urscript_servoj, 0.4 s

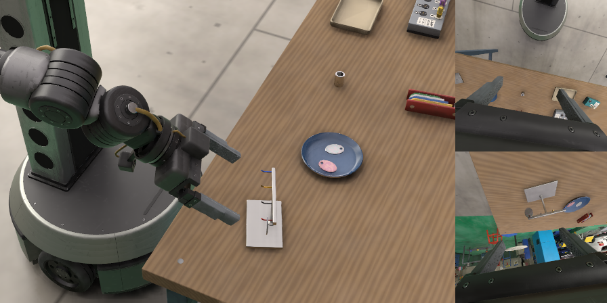R joints 37 70 -39 89 -42 0 71, 610 -506 162, 70 31 -65, -40 92 1, 110. L joints 132 -13 -130 100 -34 32 -155, 456 -34 268, 0 0 -100, 0 100 0, 110. Torso joints 834. Camera 902 -1184 1013, -28 63 -73, 91 42 2
servoj([0.6515, 1.2276, -0.6835, 1.5484, -0.7247, -0.0080, 1.2326]) # right
rq_move(0) # right
servoj([2.3062, -0.2223, -2.2772, 1.7522, -0.5893, 0.5668, -2.7134]) # left
rq_move(0) # left
set_torso([0.834])

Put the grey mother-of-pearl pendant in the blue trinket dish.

servoj([0.6599, 1.2127, -0.6852, 1.5449, -0.7247, -0.0231, 1.2208]) # right
